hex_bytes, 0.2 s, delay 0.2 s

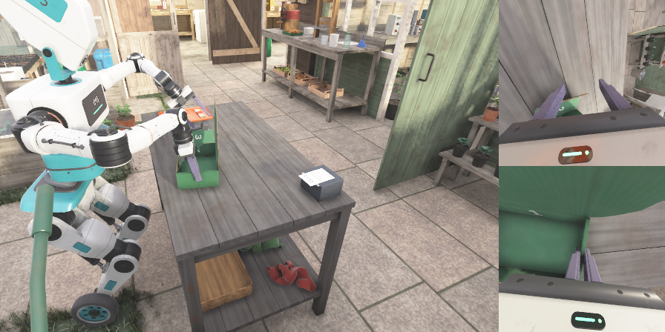R -197 637 915, 20 98 1, 15 -2 -99, 9. L -238 568 1311, 58 81 9, 76 -58 29, 85. Base. Camera 689, 0 54 84, 100 -1 0

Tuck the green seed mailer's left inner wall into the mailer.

8037FC7F97F27F8801F3A6A67998598087EB82056F800800800
